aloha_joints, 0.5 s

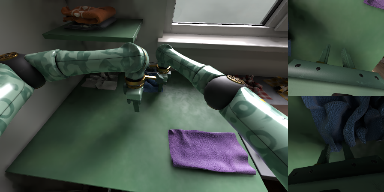R joints 98 -4 -79 31 109 -106 -21, 685 -51 774, 0 1 -100, 100 -1 0, 35. L joints 106 24 -88 104 130 -111 26, 487 57 842, -7 -3 -100, -100 1 7, 34. Torso joints 169. Base. Head 5 48. Camera 225 7 1198, 67 6 -74, 9 -100 0
[1.858, 0.415, -1.542, 1.815, 2.261, -1.929, 0.447, 0.31, 1.705, -0.072, -1.378, 0.538, 1.902, -1.852, -0.372, 0.32, 0.169, 0.000, 0.000, 0.000, 0.086, 0.836]

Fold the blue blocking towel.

[1.858, 0.414, -1.541, 1.813, 2.261, -1.929, 0.445, 0.31, 1.703, -0.081, -1.377, 0.518, 1.897, -1.845, -0.386, 0.27, 0.169, 0.000, 0.000, 0.000, 0.085, 0.836]
